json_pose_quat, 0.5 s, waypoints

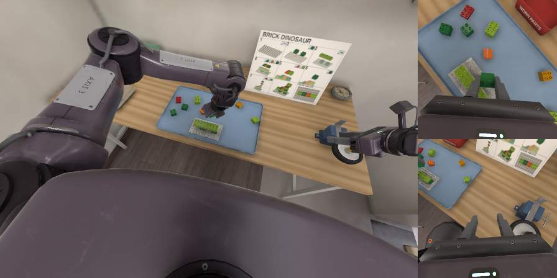R 448 -365 209, 47 33 -82, 56 -83 0, 44. L 534 105 95, 31 29 -91, 68 -74 0, 31. Camera 117 13 635, 45 11 -89, 24 -97 0
{"right": {"position": [0.448, -0.365, 0.209], "rotation": [0.091, -0.911, -0.280, -0.288], "gripper": 0.044}, "left": {"position": [0.534, 0.105, 0.095], "rotation": [0.079, -0.909, -0.354, -0.203], "gripper": 0.031}}

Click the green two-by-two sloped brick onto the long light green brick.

{"right": {"position": [0.448, -0.364, 0.209]}, "left": {"position": [0.499, 0.109, 0.089], "rotation": [0.133, -0.777, -0.590, -0.174], "gripper": 0.000}}
